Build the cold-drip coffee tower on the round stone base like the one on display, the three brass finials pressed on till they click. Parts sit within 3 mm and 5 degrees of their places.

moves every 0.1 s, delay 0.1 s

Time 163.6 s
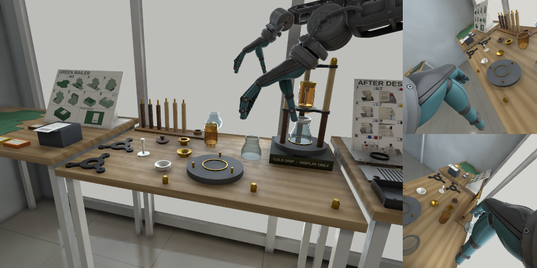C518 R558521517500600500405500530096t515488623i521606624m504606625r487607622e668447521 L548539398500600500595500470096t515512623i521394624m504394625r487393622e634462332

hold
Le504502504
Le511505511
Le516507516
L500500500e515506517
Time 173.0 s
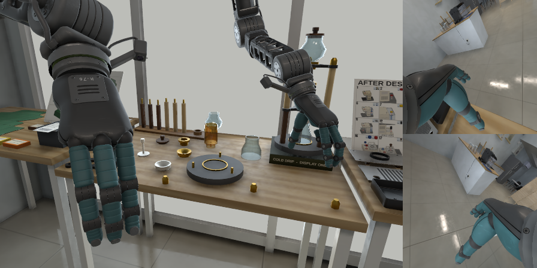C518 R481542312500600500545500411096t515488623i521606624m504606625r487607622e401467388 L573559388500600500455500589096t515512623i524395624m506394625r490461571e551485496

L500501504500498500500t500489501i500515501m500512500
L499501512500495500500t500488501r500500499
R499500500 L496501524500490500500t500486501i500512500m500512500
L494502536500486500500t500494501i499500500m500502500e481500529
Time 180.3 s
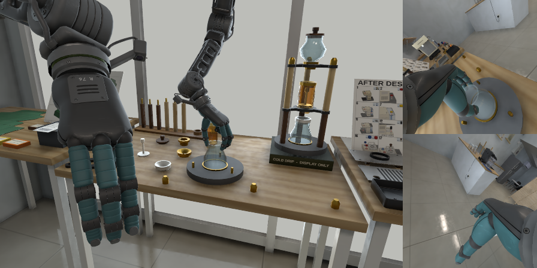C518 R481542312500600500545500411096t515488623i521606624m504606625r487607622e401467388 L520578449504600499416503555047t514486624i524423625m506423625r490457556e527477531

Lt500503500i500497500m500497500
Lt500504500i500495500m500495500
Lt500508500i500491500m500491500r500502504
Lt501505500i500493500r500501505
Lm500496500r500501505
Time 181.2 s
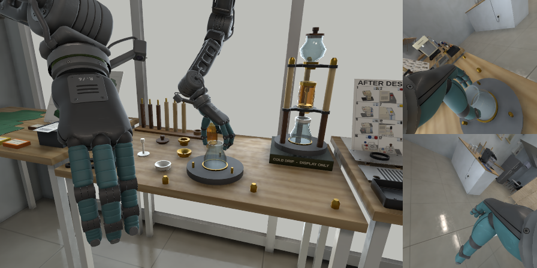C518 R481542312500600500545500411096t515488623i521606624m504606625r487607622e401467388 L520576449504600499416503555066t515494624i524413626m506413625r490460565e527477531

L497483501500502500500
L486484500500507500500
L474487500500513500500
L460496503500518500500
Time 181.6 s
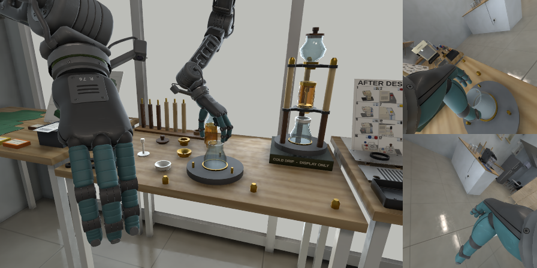C518 R481542312500600500545500411096t515488623i521606624m504606625r487607622e401467388 L516569449504600499421503561072t515496624i524410626m506409625r490460566e527475535

L450506504499522501500
L445514506499525501500
L446520507500525501500
L448525508500525501500
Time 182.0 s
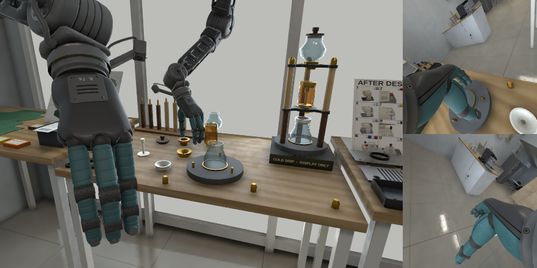C518 R481542312499600500545500411096t515488623i521606624m504606625r487607622e401467388 L495573451503600498445503584072t515496624i524410626m506409625r490460566e527475535

L452528507500524501500
L462531506500520501500
L472531504500515501500
L484526502500508501500
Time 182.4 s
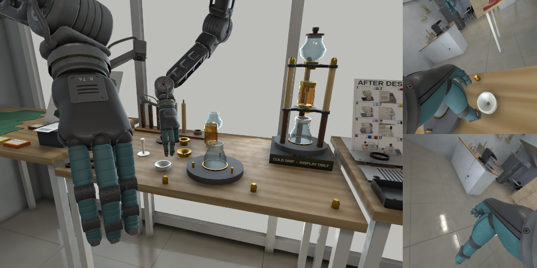C518 R481542312499600500545500411096t515488623i521606624m504606625r487607622e401467388 L476585454501600497474503597072t515496624i524410626m506409625r490460566e523479526

L493519501
L498510500
hold
hold
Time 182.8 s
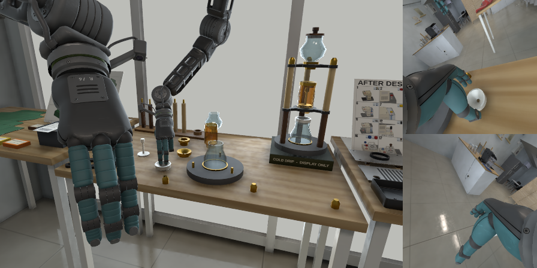C518 R481542312500600500545500411096t515488623i521606624m504606625r487607622e401467388 L473592455501600497479503598072t515496624i524410626m506409625r490460566e521481519

hold
L501506500
L502511499
L501514499
L501513500501500500500t500494500i500504500m500505500
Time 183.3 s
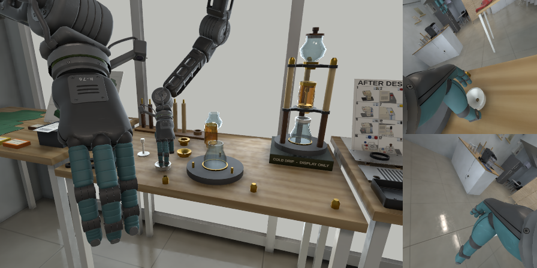C518 R481542312500600500545500411096t515488623i521606624m504606625r487607622e401467388 L473594455500600497479503598072t515496624i524410626m506409625r490460566e520482517

L500510500
L500506500t500494500i500504500m500505500
L500503500t500495500i500505500m501505500
Lt500495500m501505500
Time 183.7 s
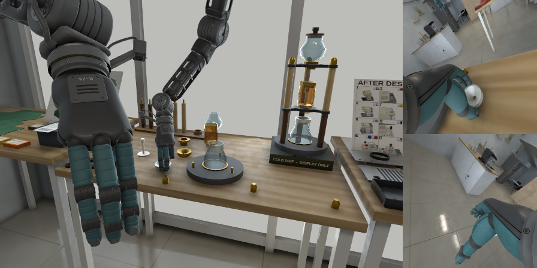C518 R481542312500600500545500411096t515488623i521606624m504606625r487607622e401467388 L474599455500600498479502598062t515491624i524413625m506414625r490460566e518483513

Li500505500m500505500
Lt500496500i500505500m500505500
Lt500501500i500505500m499500500
Lt500496500i500501500m500501500
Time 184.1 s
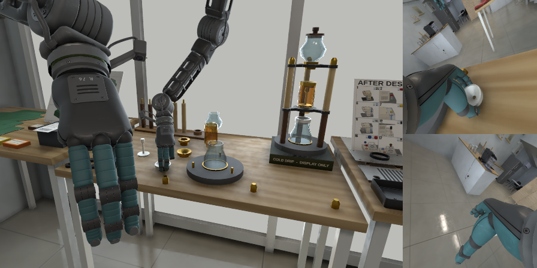C518 R481542312500600500545500411096t515488623i521606624m504606625r487607622e401467388 L474599455500600498479502598053t515488624i524419626m506420625r490460566e518483513

Lt500489499i500503500m500504499r500500498
L500499500t501482498i499506499m500508498r500500497
L500493500500499500500t501482498i499508499r500500497
L501484500500497500500t501482497i499510499m500510498r500500497
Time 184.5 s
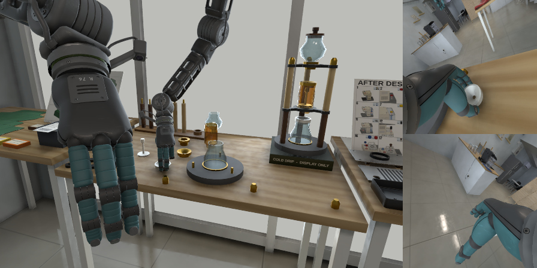C518 R481542312500600500545500411096t515488623i521606624m504606625r487607622e401467388 L474598455500600498478502598051t515486624i524419625m506420625r490460564e518483513

L504473499500493500500r500500497
L509464498500489500500r500500497e508491529
L520456497500484500500r500500497
L531454496500480499500
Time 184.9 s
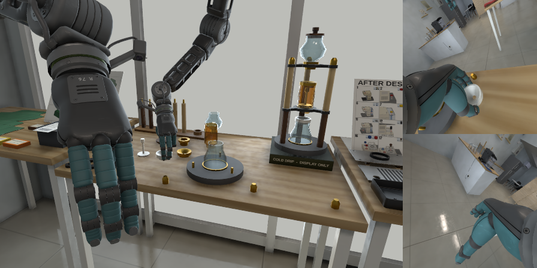C518 R481542312500600500545500411096t515488623i521606624m504606625r487607622e401467388 L476586454500600498466502594051t515486624i524420625m506420625r490460560e521480522

L542458495500477499500r500499497
L549465494499476499500
L555476494499477499500
L557486495500478500500r500499499
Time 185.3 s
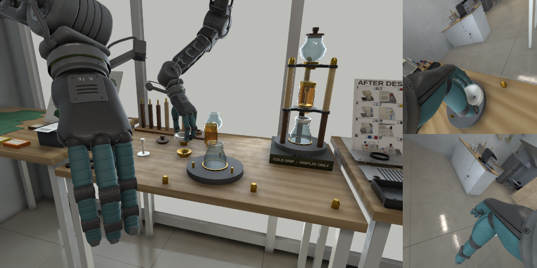C518 R481542312500600500545500411096t515488623i521606624m504606625r487607622e401467388 L495569452502600498437502578051t515486624i524420625m506420625r490459557e524475535

L553495495500481500500
L545501496500484499500
L533504497500489499500t502482497r500499499e506503496
L521505498500493500500
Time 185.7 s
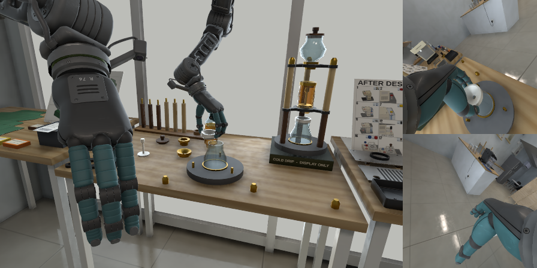C518 R481542312500600500545500411096t515488623i521606624m504606625r487607622e401467388 L516567450502600499419502558051t515486624i524420625m506420625r490458556e526473537

L511504500500496499500
hold
hold
hold
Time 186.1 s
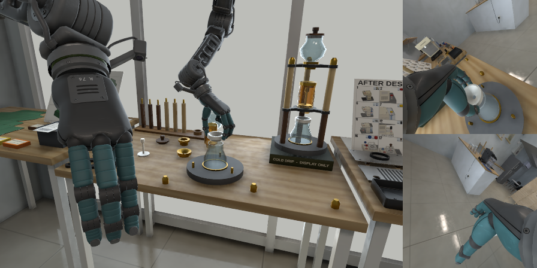C518 R481542312500600500545500411096t515488623i521606624m504606625r487607622e401467388 L520568449503600499416503554051t516486624i524420625m506420625r490457555e527474536

L500504500500500501500
L499508500499500502500
L499507500
L500505500
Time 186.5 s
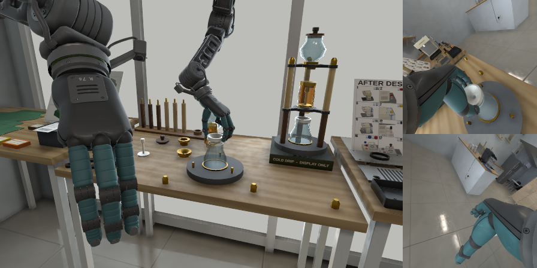C518 R481542312500600500545500411096t515488623i521606624m504606625r487607622e401467388 L520571449501600498416502554051t516486624i524420625m506420625r490457555e527474536

L500504500
L500504500
L500504500
L500503500
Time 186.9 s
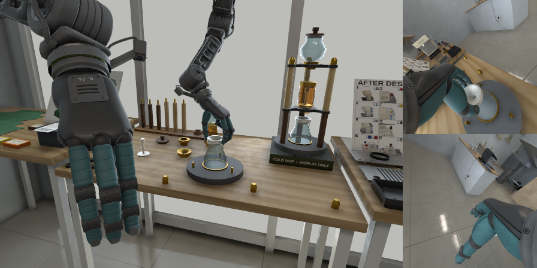C518 R481542312500600500545500411096t515488623i521606624m504606625r487607622e401467388 L520572449501600498416502554051t516486624i524420625m506420625r490457555e527475535

L500503500
L500503500
hold
Lt500482498
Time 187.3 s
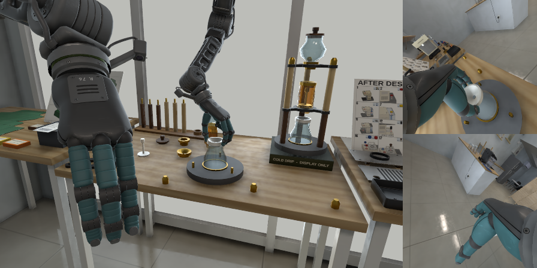C518 R481542312500600500545500411096t515488623i521606624m504606625r487607622e401467388 L520574449501600498416502554051t516486624i524420625m506420625r490457555e527475534

hold
hold
hold
Ri501500500r500492501
Ri502500500m501500500r500462496
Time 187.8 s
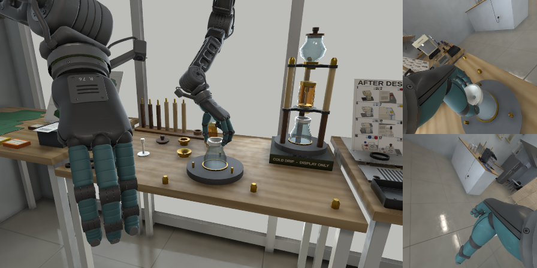C518 R481542312500600500545500411096t515488623i521606624m504606625r487607622e401467388 L520574449501600498416502554051t515486625i524420625m506420625r490457555e527475534

Rm502500500r502437471
Ri502500500m502500500r502448450
Rr503474455
Rr501496474
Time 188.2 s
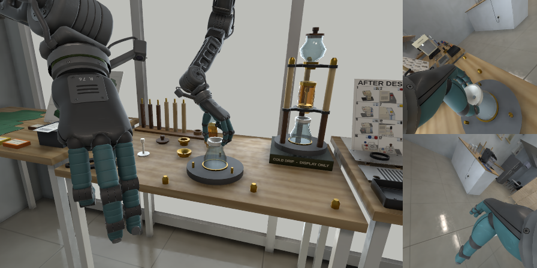C518 R481542312500600500545500411096t515488623i523605624m506606625r489544593e401467388 L520574449501600498416502554051t515486625i524420625m506420625r490457555e527475534

hold
Rr500501495
hold
Rr500500499 L500501501
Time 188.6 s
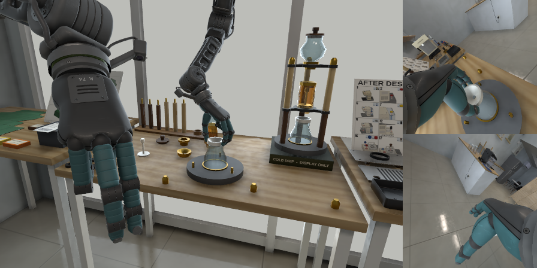C518 R481542312500600500545500411096t515488623i524605624m506606625r490540567e401467388 L520574449501600498416502554051t515486625i524420625m506420625r490457555e527475534

Lt501491499i500505500m500504500
Lt500501500i500501500m500501500
Lt500502500i500498500m500498500
Lt500504500i500496500m500496500
Lt500508500i500491500m500491500r500501503
Li500493500r500502506
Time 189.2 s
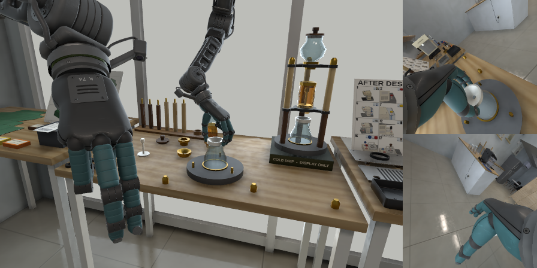C518 R481542312500600500545500411096t515488623i524605624m506606625r490540566e401467388 L520574450501600498416502554056t515489625i524418626m506418625r490457555e527475534

L500499500t500504500i500496500r500502508
Lm500499500
R499500504500498500500t500511501i500485501m500488500 L500496500r500501504
R496499510500495500500 L500490500
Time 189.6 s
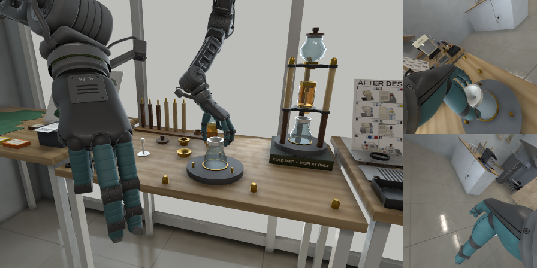C518 R481542312500600500545500411096t515488623i524605624m506606625r490540566e401467388 L520574450501600498416502554070t515495625i524411626m506411625r490460563e527475535

R492498521500491500500t500514501i500488500m500488500 L503486499500501500500r500500502
R487497534500487500500t500512500i500489500m500488500 L510484497500502500500
R483496545500484500500t500512500i500488500m500488500 L521482491500504500500
R480495553499481500500t500511500i500488500m500488500 L533479486500507500500e529497505
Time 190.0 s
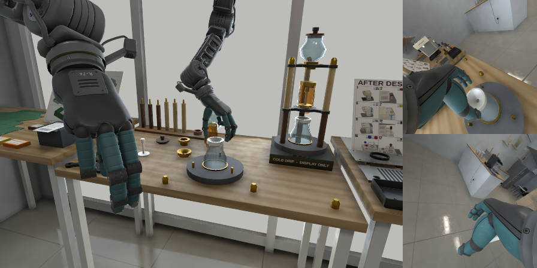C518 R478541321500600500556500417071t515504625i524588626m506591625r490540566e393465390 L522568449501600498417502555069t515495625i524411626m506411625r490460566e529474537

R480495558500480499500t500511500i500489500m500488500 L543476481500509500500e539497503
R480496560500479499500t500510500i500495500m500489500 L550472478500510500500
R479496560500478499500t500508500i500496500m500495500 L551470476501512501500
R480497560500477500500t500503500m500497500 L551468475501512500500
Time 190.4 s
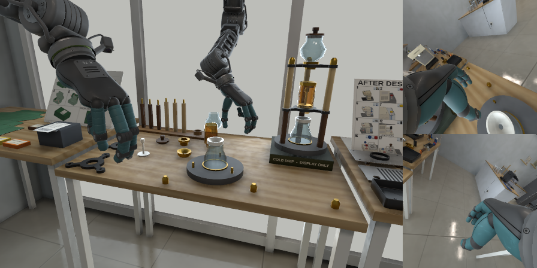C518 R470539345500600498578499437042t515517625i524573626m506575625r490540566e374456396 L539558441500600498424502565069t515495625i524411626m506411625r490460566e544472538

R481497560501477500500t500499500 L550467474500512500500e551489491
R481497560501477499500t500505499i499496499m500495499r500500499 L549468475500512500500e553485488
R481498560501477499500t500501500i500499500m500499500r500500499 L550468475501511500500e552482486
R482499561500477500500t500506499i500497499m500497499 L549468475501511500500e549479484
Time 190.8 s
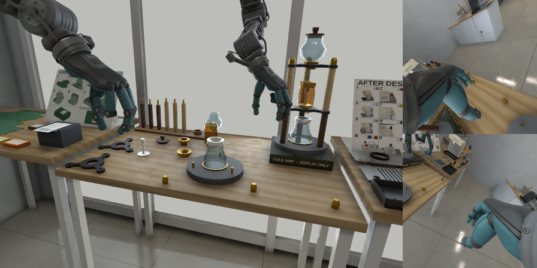C518 R462537371502600499594498466036t515521624i524571625m506571625r490540566e362444397 L560544430500600499437501578069t515495625i524411626m506411625r490460566e565467535

R483499561500477500500t500499500i500502500m500502500r500500501 L549467474500511500500e546476484
R484499562501476499500r500500501 L550468475500510500500e543474483
R485500561501476499500 L547470477500508500500
R486500561501476500500 L542473479500505500500
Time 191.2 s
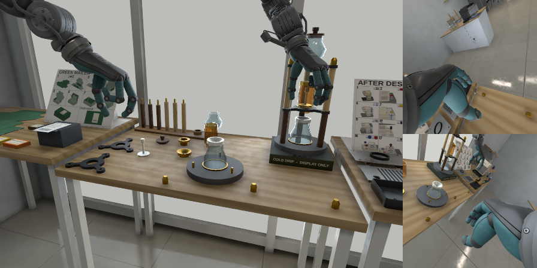C518 R455536398503600499600497500033t515523624i523571625m506571625r490540566e357435398 L581530419500600500450500587069t515495625i524411626m506411625r490460566e585458527

R486500562501477500500 L534479484500503501500
R487501562500477500500 L524486489
R488502562500477500500 L514492494500500500500
R490502563501477500500 L505497497
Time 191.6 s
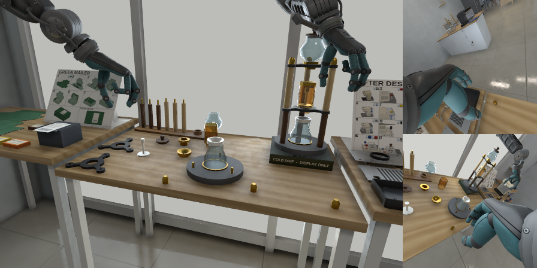C518 R449536424503600500594497535035t515522624i523572625m506572625r490540566e356434398 L596521411500600500455500589069t515495625i524411626m506411625r490460566e594451522

R491502563501477500500
R492503563501478499500
R493504562501479500500
R493504562501479500500
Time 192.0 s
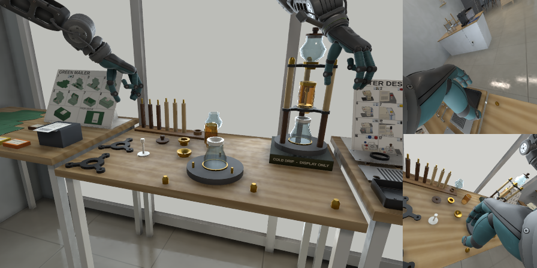C518 R445537451504600502577496564035t515522624i523572625m506572625r490540566e358441401 L598520411500600500455500589069t515495625i524411626m506411625r490460566e595450521

R495504563501479500500e516532513
R496504563501480500500e519535516
R498505562501481500500
R499506563501482500500
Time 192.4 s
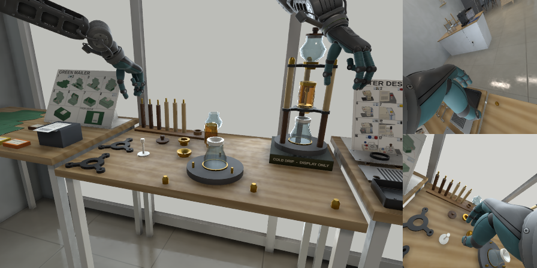C518 R443539478503600504554495584035t515522624i523572625m506572625r490540566e365455408 L597520411500600500455500589069t515495625i524411626m506411625r490460566e594451521

R500506563500485500500
R501507562500488500500
R502507562501492501500
R504508562
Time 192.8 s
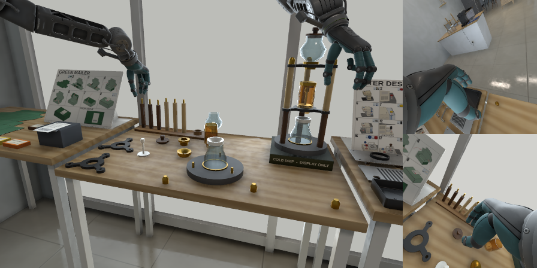C518 R443542505502600505533495594035t515522624i523572625m506572625r490540566e374469421 L597520411500600500455500589069t515495625i524411626m506411625r490460566e595451521

R505508563
R505509563
R506510562
R508511561
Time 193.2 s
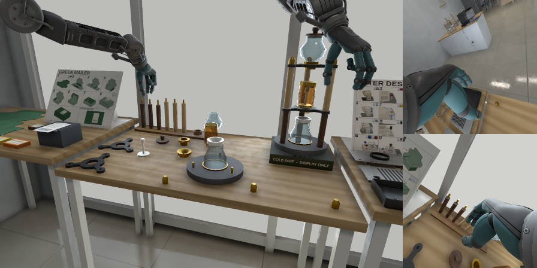C518 R446546532501600505530494595035t515522624i523572625m506572625r490540566e383477441 L597520411500600500455500589069t515495625i524411626m506411625r490460566e595451521

R509511557
R509510550
R507510539
R505509527
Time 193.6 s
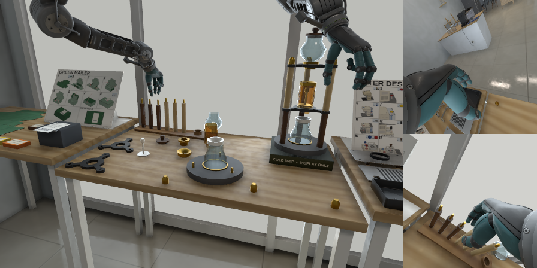C518 R450551557501600505530494595035t515522624i523572625m506572625r490540566e393477461 L597520411500600500455500589069t515495625i524411626m506411625r490460566e595451521

R503506515 L500500500
hold
hold
R500501499
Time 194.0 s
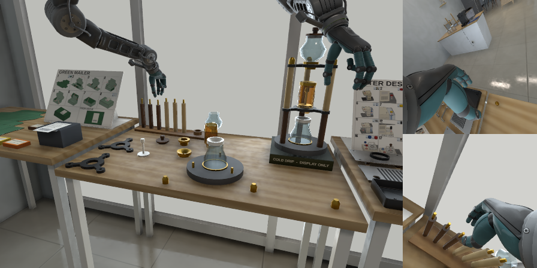C518 R451553565502600506530494595035t515522624i523572625m506572625r490540566e398477468 L598520411500600500455500589069t515495625i524411626m506411625r490460566e595450521

hold
hold
R500514500
R499529500t500504500i500496500m500496500
